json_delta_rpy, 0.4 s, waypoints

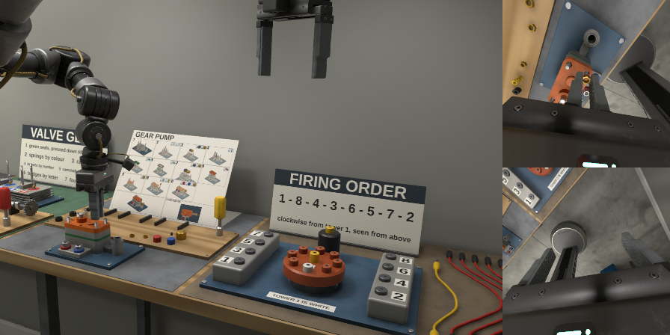R 499 -389 487, 0 0 -100, 0 -100 0, 110. L 399 207 108, 0 0 -100, -71 -70 0, 12. Camera 36 -891 484, 60 77 -22, 79 -61 3

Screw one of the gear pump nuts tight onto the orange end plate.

{"right": {"position": {"x": 0.4, "y": -0.4, "z": -0.3}}, "left": {"position": {"x": -3.5, "y": 1.4, "z": -4.2}, "rotation": {"roll": 0.1, "pitch": 0.2, "yaw": 0.0}, "grip": 0.00}}
